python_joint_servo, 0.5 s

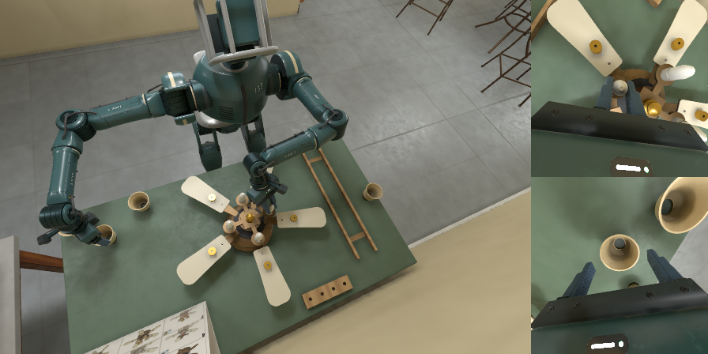R joints 126 91 -125 81 -91 90 52, 358 -610 111, 0 0 -100, -89 -46 0, 91. L joints 102 5 -96 91 73 -93 -74, 499 -22 180, 46 18 -87, 36 -93 0, 22. Torso joints 325. Base. Camera 715 -228 1024, -36 25 -90, 37 92 11
right.servo_j([2.196, 1.588, -2.187, 1.413, -1.582, 1.579, 0.915])
right.gripper.move(0.091)
left.servo_j([1.781, 0.091, -1.676, 1.588, 1.278, -1.629, -1.286])
left.gripper.move(0.022)
torso.move(0.325)
base.move(0.000, 0.000, 0.000)

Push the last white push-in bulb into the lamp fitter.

right.servo_j([2.194, 1.583, -2.189, 1.408, -1.578, 1.576, 0.915])
left.servo_j([1.772, 0.085, -1.713, 1.585, 1.271, -1.594, -1.271])
left.gripper.move(0.000)
